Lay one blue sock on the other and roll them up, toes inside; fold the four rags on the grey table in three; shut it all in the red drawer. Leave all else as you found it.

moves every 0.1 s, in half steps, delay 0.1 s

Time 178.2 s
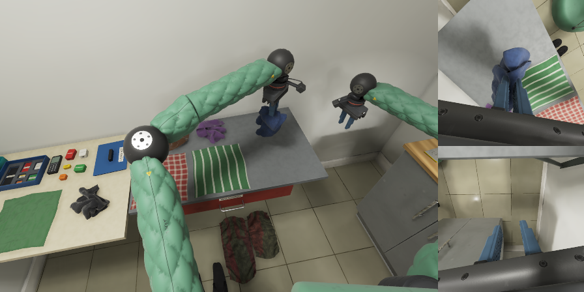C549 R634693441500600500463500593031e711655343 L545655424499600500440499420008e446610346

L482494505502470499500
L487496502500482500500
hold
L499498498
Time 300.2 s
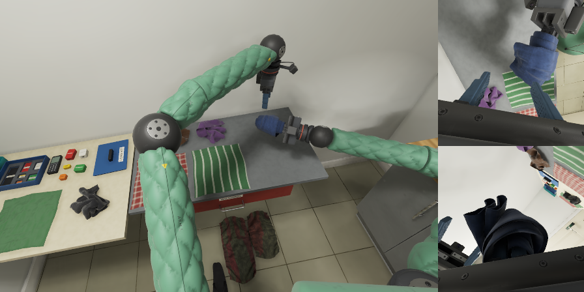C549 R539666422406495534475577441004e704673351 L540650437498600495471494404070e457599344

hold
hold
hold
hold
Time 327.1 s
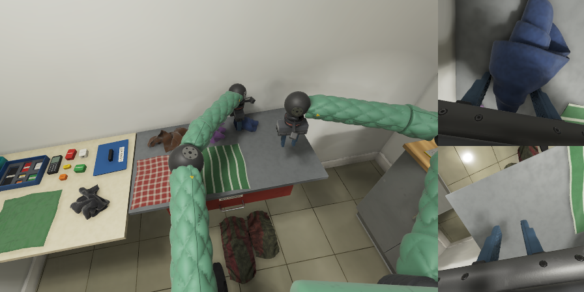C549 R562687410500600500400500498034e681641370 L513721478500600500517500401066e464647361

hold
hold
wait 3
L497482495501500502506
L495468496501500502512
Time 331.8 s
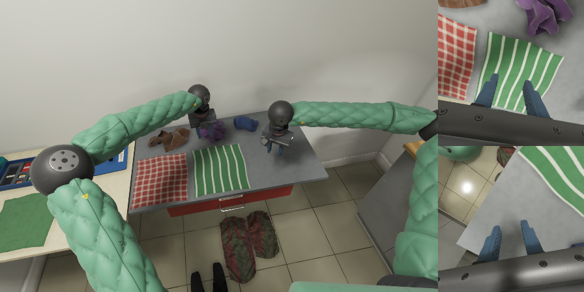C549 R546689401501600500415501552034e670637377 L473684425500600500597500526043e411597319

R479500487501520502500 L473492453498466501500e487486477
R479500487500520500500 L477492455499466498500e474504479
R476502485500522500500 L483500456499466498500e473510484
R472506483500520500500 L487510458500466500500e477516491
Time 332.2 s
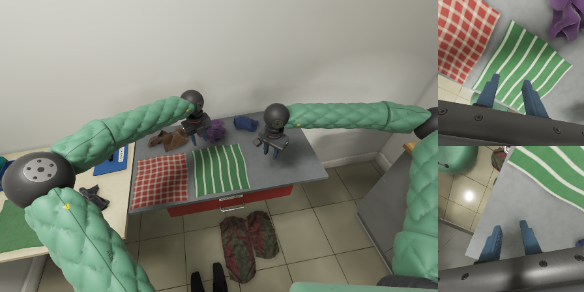C549 R542690398500600500425500566031e667637379 L468683415500600500586500550040e405592311

R472506483500520500500 L494512458500466500500e480514492
R472506483500520500500 L495512460500466500497e478518493
R471504481500520500500 L495510460500466500500e481516493
R471506481500522500500 L494514458500466500500e480518492
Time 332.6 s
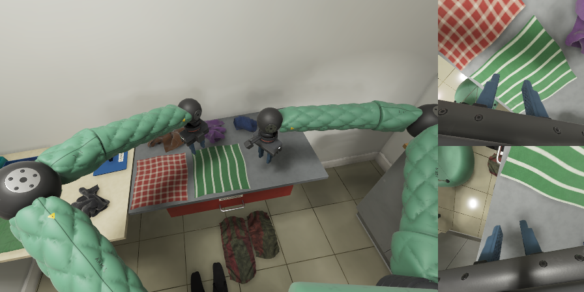C549 R536691395500600500436500576031e662636381 L467686407500600500570500571040e399593306

R471506481502522499500 L492512460500466500500e480516492
R472506483502520499500 L492512460500466500500e478520493
R472506483500520500500 L494512458500464500500e480518492
R472506483500520500500 L494514458500466500500e480520492
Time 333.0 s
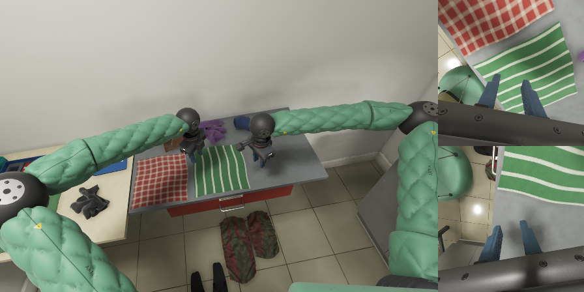C549 R529694391501600500449500586031e655634384 L465690398500600500549500587037e394595301

R473506482501520502500 L493512461500466500500e482518491
R473506482501522502500e469498511 L495512460499466498497e480522492
R473506482500522500500 L497512459499466498500e480520492
R472506483500520500500 L494512458498466501500e478522493
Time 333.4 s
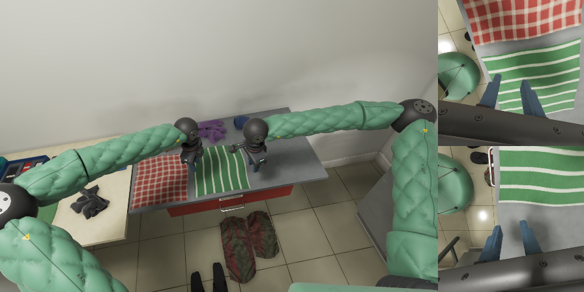C549 R523695388500600500464500593031e649633386 L464693390501600500524500597034e389597296

R472506483500520500500 L493512461498466501500
R474506483500520500500 L495514460500466500500
R474506483500520500500 L497512459500466500500
R476506482500520500500 L496510462500468500500
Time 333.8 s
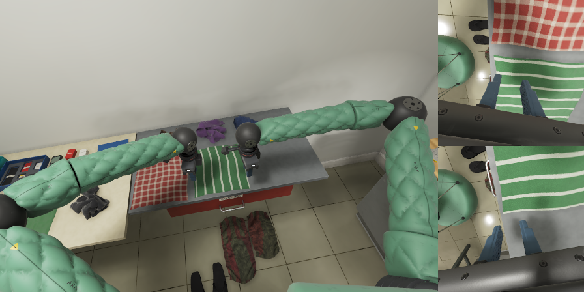C549 R517697384501600500479500598031e643632388 L463697381500600500498500600034e385598291

R486502490501512502500 L496504476500480500500
hold
R502498499
R502498499500500500500
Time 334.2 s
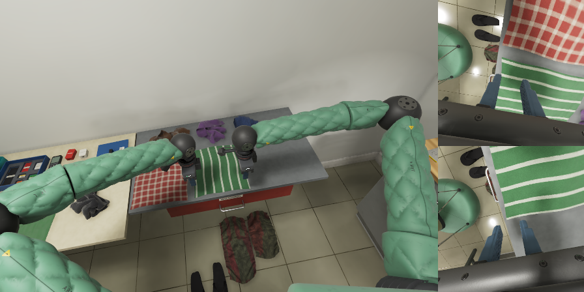C549 R514698383500600500486500599031e639632389 L462698377500600500486500599034e383598288

hold
hold
R502496496 L504498499
R503496498
hold
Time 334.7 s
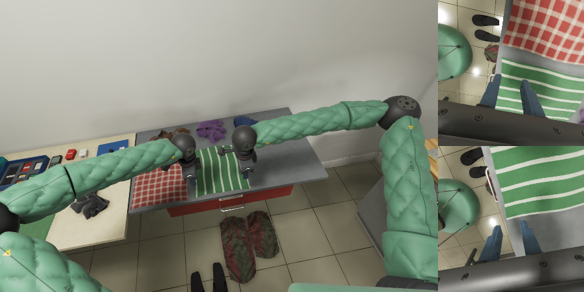C549 R514698383500600500486500599031e639632389 L462698377500600500486500599034e383598288

hold
hold
R502520499 L504520499500500500497
R503542501 L509542499
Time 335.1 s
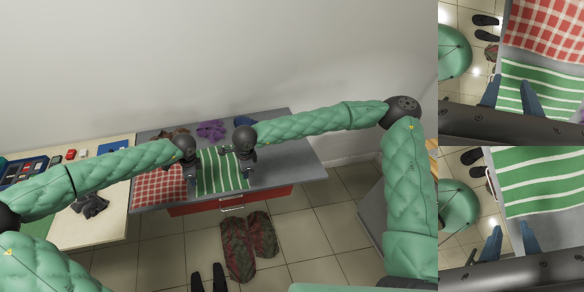C549 R514699383500600500486500599031e639632389 L462698377500600500486500599034e383598289

R502554503 L511552498e497542536
R501550504 L509550499e489556534
R500550500 L508552497e493552533
R500546500 L508548497501500502500e502536532
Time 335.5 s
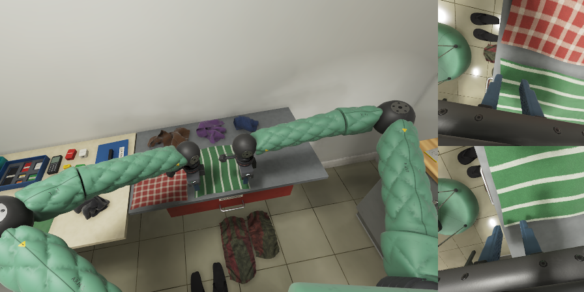C549 R514710384500600500486500599031e639638391 L464710377500600499486501599031e382605294

R502540499 L508538497e503526527
R503528501 L504526499e504520521
R502522499e495514503 L501522497e503518519
R502520499 L501520497e502518518
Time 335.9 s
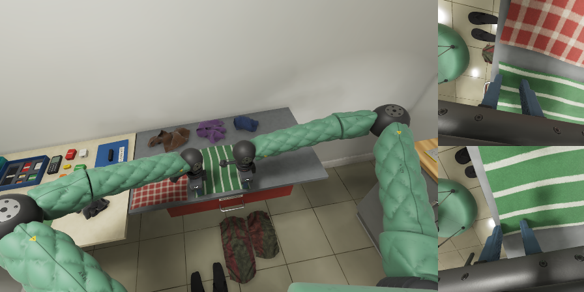C549 R514719384500600500486500599031e638642391 L465719377500600500486500599031e382610298

R501512497 L502510499e503514515
L502504499e503510512
hold
R502496499
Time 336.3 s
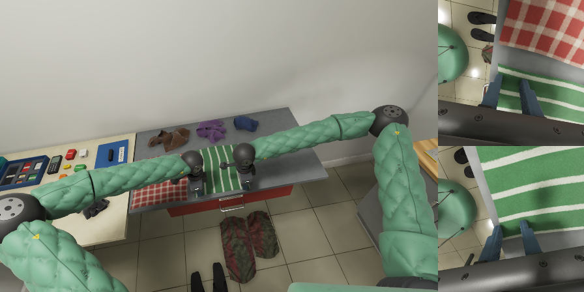C549 R514722384500600500486500599031e638643392 L465722377500600500486500599031e382611299

hold
R502500499 L502498499
R502502499 L502500499
R502502499 L502502499
R500502500 L501504497
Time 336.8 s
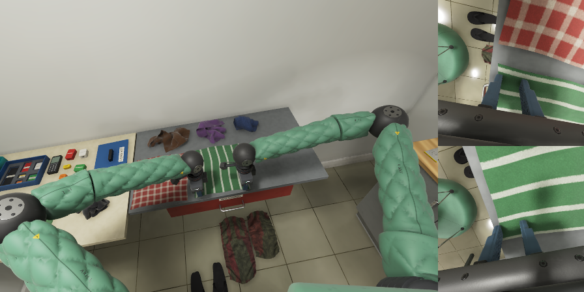C549 R515722384500600500486500599031e638644392 L465722377500600500486500599031e383611299

R499504498 L501502497
R501504497 L502502499
R502502499498500501497 L502502499500500500497
R502504499498500501490 L500504500500500500492
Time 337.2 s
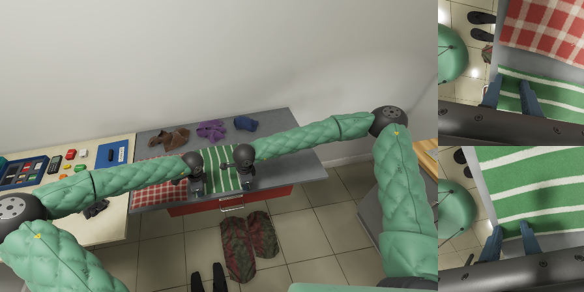C549 R514723384500600500486500599031e638644392 L465723377500600500486500599031e383612299

R502504499500500500490
hold
L500502500
R502502499
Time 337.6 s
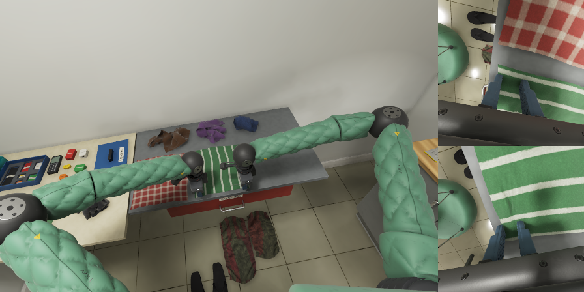C549 R514723384500600500486500599022e638644392 L465723377500600500486500599031e383612300

hold
R501502497500500500496 L501502497500500500494
hold
hold
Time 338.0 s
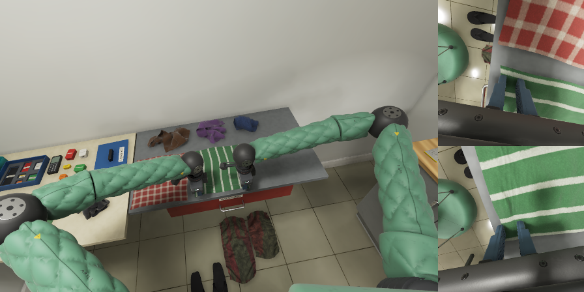C549 R514723384500600500486500599022e638644392 L465723377500600500486500599018e382612300

L501500497
R502502499500500500492 L502500499500500500493
L502502499
R503504498500500500496 L502502499500500500496
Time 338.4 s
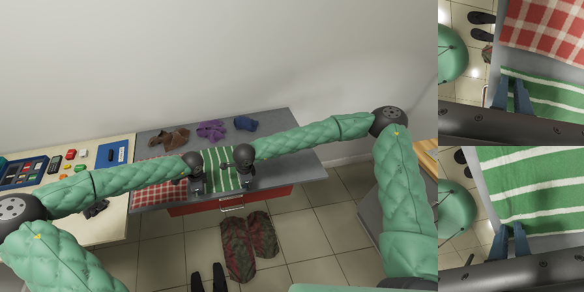C549 R514723384500600500486500599012e638644392 L465723377500600500486500599011e382612300

hold
R502502499500500500495 L500502500500500500495
R502502499500500500495
hold
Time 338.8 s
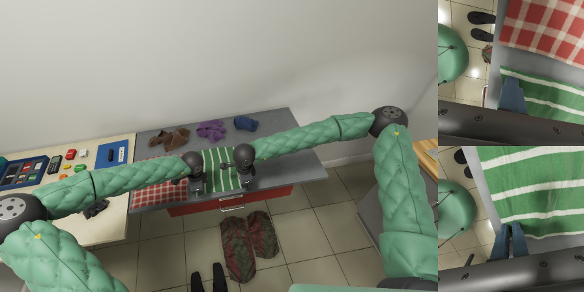C549 R514723384500600500486500599008e638644392 L465723377500600500486500599000e383612300

hold
R502504499
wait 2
R502496499500500500510 L501494497502500499510
R502490499500500500522 L499488498502500499530
R502486506 L499484506
R501484512500500500524 L501484512501500502540
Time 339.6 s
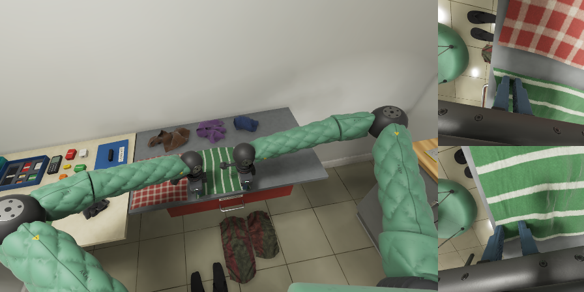C549 R514722384500600500486500599030e638644392 L465722378500600500486500599019e382612299

R498492516 L501492516501500502521
R498498516 L498498516
R499500510 L498500508
hold
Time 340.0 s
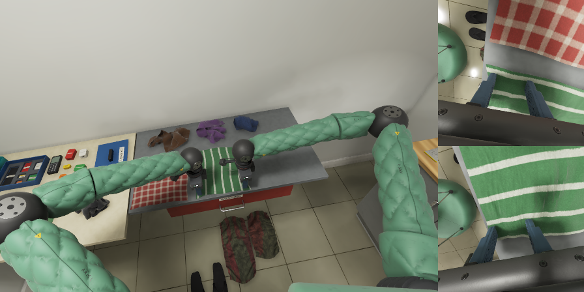C549 R514721388500600499486501599050e638644392 L464721381500600500486500599050e383612300

L502496499
hold
R503498498501500502503
R504498495 L505500497
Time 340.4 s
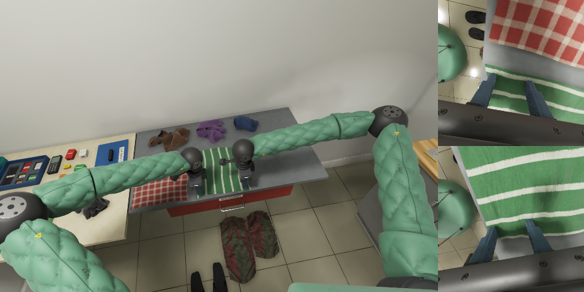C549 R514721388500600500486500599050e638644392 L464721381500600501486499599050e383612300

R505498489 L510500493500498500503
R507500486 L514500493
R507500486 L513500494
L508500494
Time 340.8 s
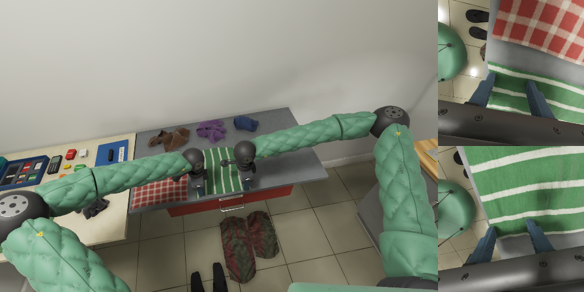C549 R515721386500600500486500599053e639644392 L466721380500600501485499599053e383611301

hold
R501498497
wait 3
R502498499
R502500499 L501500497
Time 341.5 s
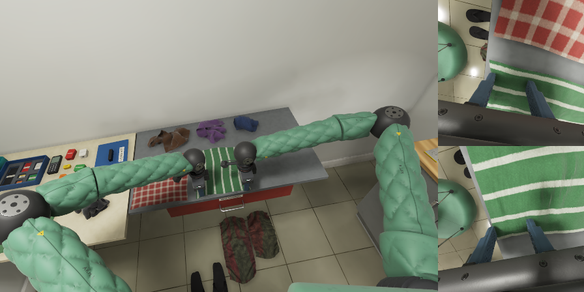C549 R515722385500600500486500599053e639644392 L467722380500600500485500599053e384611301

R502504499 L501502497
R501504497 L502504499
R501504497 L502504499
R500504500 L500502500
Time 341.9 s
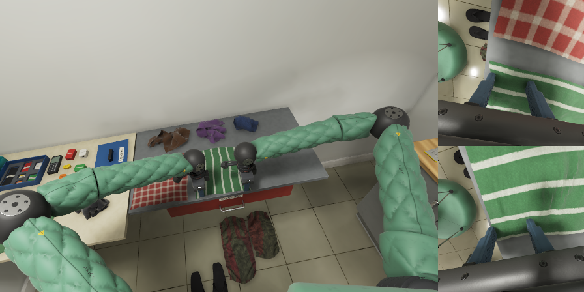C549 R515723385500600500486500599053e639645392 L467723380500600500485500599053e384612301

R500504500502500499495 L502502499500500500495
L501504497
R502504499500500500494 L501502497500500500493
hold
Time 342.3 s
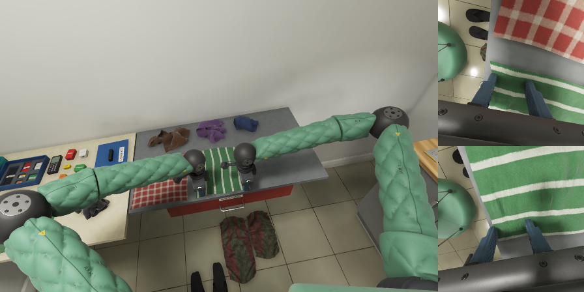C549 R515723385500600500486500599047e639645392 L467723380500600500485500599046e384612302

L500504500
hold
R502504499500500500495 L500502500500500500495
hold
R502502499
